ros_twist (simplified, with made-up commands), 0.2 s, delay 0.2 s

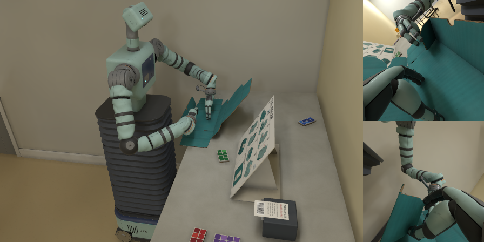R 328 -31 51, -4 68 -74, 16 73 66, 47, tips 13 11 104, 18 70 105, 4 71 105. L 390 83 14, 1 -1 -100, -14 99 -1, 74, tips 13 4 104, 18 -83 105, 4 -81 105. Base. Camera 687 -1552 922, -24 84 -49, 97 23 -7

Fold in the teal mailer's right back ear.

right_twist: {linear: {x: 0.091, y: -0.176, z: -0.005}, angular: {x: -0.05, y: -0.31, z: 0.25}}
right_gripper: {position: 0.060}
right_thumb: {thumb_x: 0.002, thumb_y: 0.006, thumb_z: 0.003}
right_index: {index_x: 0.000, index_y: 0.000, index_z: 0.000}
right_middle: {middle_x: 0.000, middle_y: 0.000, middle_z: 0.000}
left_twist: {linear: {x: -0.003, y: -0.001, z: 0.001}, angular: {x: 0.00, y: 0.00, z: 0.00}}
left_gripper: {position: 0.073}
left_thumb: {thumb_x: 0.000, thumb_y: 0.000, thumb_z: 0.000}
left_index: {index_x: 0.000, index_y: 0.000, index_z: 0.000}
left_middle: {middle_x: 0.000, middle_y: 0.000, middle_z: 0.000}
cmd_vel: {linear: {x: 0.000, y: 0.000}, angular: {z: 0.00}}
